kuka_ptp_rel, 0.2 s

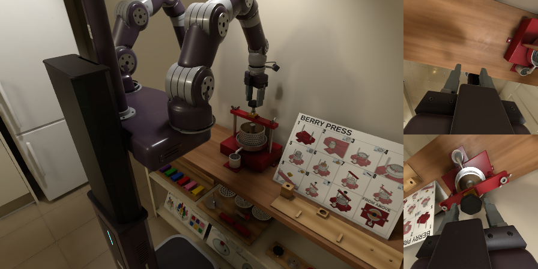R joints -12 33 27 79 0 41 -152, 500 -95 1088, 1 1 -100, 28 96 1, 60. L joints 3 33 23 106 0 17 0, 417 209 1033, 1 0 -100, 6 -100 0, 45. Torso joints 888. Base. Camera -337 -653 1539, 58 62 -53, 71 -70 -4

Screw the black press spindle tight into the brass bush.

R: PTP_REL {A1 -0.03, A2 0.00, A3 -0.01, A4 0.00, A5 -0.02, A6 0.05, A7 -0.05}
R: GRIP(57.5)
